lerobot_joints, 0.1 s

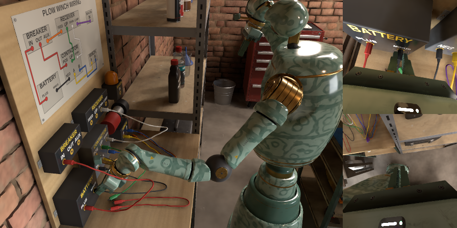R joints 131 36 -67 136 -98 118 -133, 263 -105 418, 32 12 -94, 35 -94 0, 6. L joints 34 32 14 70 48 -79 14, 591 568 68, 61 17 -77, 26 -97 0, 13. Torso joints 355. Base. Camera 63 1118 794, 35 -79 -50, -91 -40 0
{"right_j1.pos": 131.0, "right_j2.pos": 36.1, "right_j3.pos": -66.5, "right_j4.pos": 135.6, "right_j5.pos": -98.4, "right_j6.pos": 117.8, "right_j7.pos": -133.1, "right_grip.pos": 6, "left_j1.pos": 34.1, "left_j2.pos": 31.9, "left_j3.pos": 13.8, "left_j4.pos": 69.5, "left_j5.pos": 48.3, "left_j6.pos": -78.9, "left_j7.pos": 14.2, "left_grip.pos": 12, "t1.pos": 355.2, "forward.pos": 0.0, "left.pos": 0.0, "turn_left.pos": 0.0}

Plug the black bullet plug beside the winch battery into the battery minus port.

{"right_j1.pos": 131.0, "right_j2.pos": 36.2, "right_j3.pos": -66.5, "right_j4.pos": 135.6, "right_j5.pos": -98.3, "right_j6.pos": 117.8, "right_j7.pos": -133.1, "right_grip.pos": 7, "left_j1.pos": 33.2, "left_j2.pos": 31.8, "left_j3.pos": 14.1, "left_j4.pos": 70.7, "left_j5.pos": 48.2, "left_j6.pos": -78.2, "left_j7.pos": 14.3, "left_grip.pos": 0, "t1.pos": 355.3, "forward.pos": 0.4, "left.pos": 0.1, "turn_left.pos": 0.0}
